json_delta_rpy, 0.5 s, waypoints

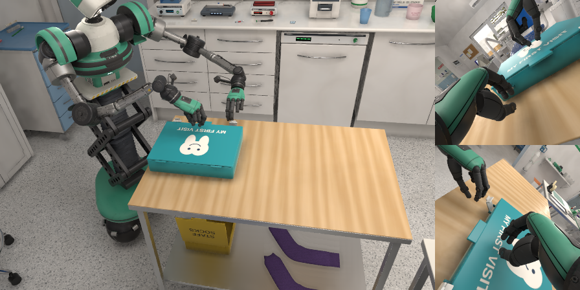R 586 45 907, 9 6 -99, 85 52 11, 14, tips 15 33 124, 24 62 125, 6 61 125, -9 40 66, -21 39 59. L 619 217 855, 27 -45 -85, -47 71 -53, 14, tips 15 -33 125, 24 -62 125, 6 -61 125, -10 -40 66, -21 -39 59. Base. Camera 1514 -757 1739, -56 55 -62, 73 68 -6

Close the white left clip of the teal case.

{"right": {"position": {"x": 21.9, "y": 15.1, "z": -25.3}, "rotation": {"roll": -1.6, "pitch": 2.9, "yaw": 0.0}, "thumb": {"thumb_x": 0.1, "thumb_y": -0.2, "thumb_z": 0.0}, "index": {"index_x": 0.0, "index_y": -0.1, "index_z": -0.6}, "middle": {"middle_x": 0.0, "middle_y": 0.6, "middle_z": -0.5}, "ring": {"ring_x": -0.3, "ring_y": 0.6, "ring_z": -0.2}, "little": {"little_x": 0.3, "little_y": 0.0, "little_z": 0.0}}, "left": {"position": {"x": 17.0, "y": 4.7, "z": -0.9}, "rotation": {"roll": 0.2, "pitch": -0.1, "yaw": 0.2}, "grip": 0.15, "thumb": {"thumb_x": 0.1, "thumb_y": 0.0, "thumb_z": 0.0}, "index": {"index_x": 0.0, "index_y": -0.1, "index_z": 0.4}, "middle": {"middle_x": 0.0, "middle_y": 0.1, "middle_z": 0.0}, "ring": {"ring_x": -0.1, "ring_y": -0.1, "ring_z": -0.1}, "little": {"little_x": 0.2, "little_y": 0.0, "little_z": 0.1}}}
